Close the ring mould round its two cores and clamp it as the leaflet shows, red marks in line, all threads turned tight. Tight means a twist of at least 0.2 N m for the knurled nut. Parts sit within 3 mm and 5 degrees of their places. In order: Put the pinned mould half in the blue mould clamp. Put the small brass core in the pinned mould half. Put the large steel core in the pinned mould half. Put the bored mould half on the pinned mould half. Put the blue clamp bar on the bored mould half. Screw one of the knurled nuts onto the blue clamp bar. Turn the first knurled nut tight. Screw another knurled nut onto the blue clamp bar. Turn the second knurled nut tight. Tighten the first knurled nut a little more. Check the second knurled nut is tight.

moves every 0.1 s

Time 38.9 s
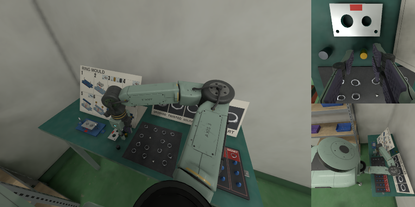C542 R461626332500600500535500594035e551558323 E520542

R500502500
hold
R500500500501501500465
hold
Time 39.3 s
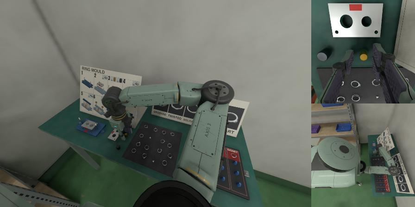C542 R461627332500600500536500593034e551558323 E520542

R500499500500500500500
hold
hold
hold
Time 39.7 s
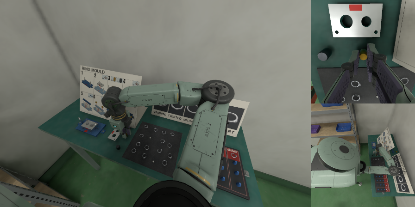C542 R461626332500600500536500593013e551558323 E520542

hold
hold
hold
hold
R500490500
